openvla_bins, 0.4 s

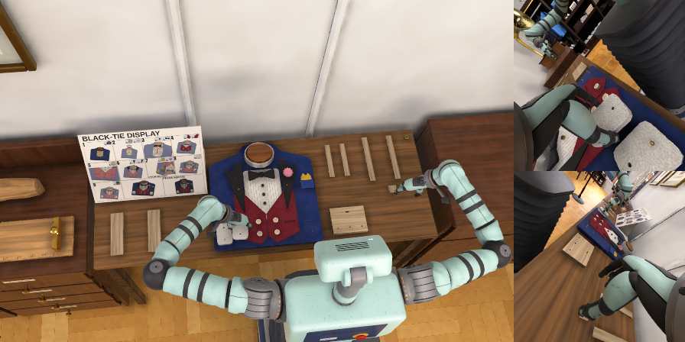R 534 81 1908, -3 41 91, -99 -10 2, 40, tips 13 3 104, 12 76 105, 6 36 63. L -59 203 1911, -1 41 91, -100 2 -2, 35, tips 13 -6 105, 13 -71 106, 6 -37 53. Base. Camera 2761, 3 -40 -91

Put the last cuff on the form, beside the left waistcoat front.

132 128 130 128 127 128 128 128 128 128 128 128 128 128 128 128 132 127 127 128 127 128 63 128 128 128 128 128 128 128 128 128 129 55 128
